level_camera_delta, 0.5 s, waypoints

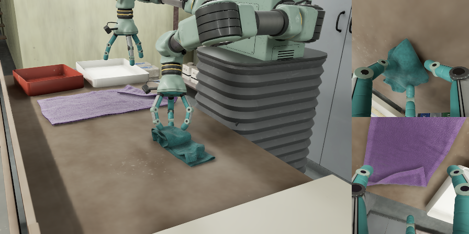R -185 282 1317, 0 100 -1, -38 1 93, 142, tips 0 -83 146, 71 41 147, -71 41 146. L -3 399 932, 2 91 -42, -5 42 91, 60, tips 0 38 147, 33 -19 147, -33 -19 147. Base. Camera 440, 1 37 93, 100 -2 0

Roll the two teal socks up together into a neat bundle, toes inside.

R500500500t500500501i500500500m500500500 L500514501500500500501t500500500i501500500m500500500 B500500500
